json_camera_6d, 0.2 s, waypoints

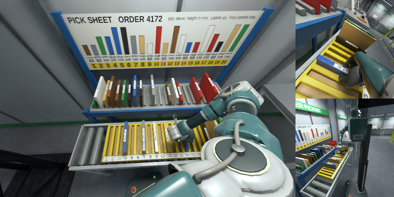R 253 254 747, 2 46 89, 100 -4 0, 15, tips 15 26 124, 15 67 126, 7 45 65, -10 42 58, -22 41 52. Base. Head -26 52. Camera 1577, 0 -61 -79
{"arm": {"position": [0.253, 0.254, 0.747], "rotation": [-0.036, -0.887, 0.460, 0.999, -0.041, 0.000], "gripper": 0.015, "thumb": [0.015, 0.026, 0.124], "index": [0.015, 0.067, 0.126], "middle": [0.007, 0.045, 0.065], "ring": [-0.010, 0.042, 0.058], "little": [-0.022, 0.041, 0.052]}, "base": [0.000, 0.000, 0.000], "head": [-0.455, 0.909]}

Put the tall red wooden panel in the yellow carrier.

{"arm": {"position": [0.253, 0.254, 0.747], "rotation": [-0.036, -0.887, 0.459, 0.999, -0.041, 0.000], "gripper": 0.015, "thumb": [0.015, 0.025, 0.124], "index": [0.016, 0.067, 0.126], "middle": [0.007, 0.044, 0.072], "ring": [-0.010, 0.040, 0.065], "little": [-0.021, 0.040, 0.058]}, "base": [0.000, 0.000, 0.000], "head": [-0.452, 0.907]}
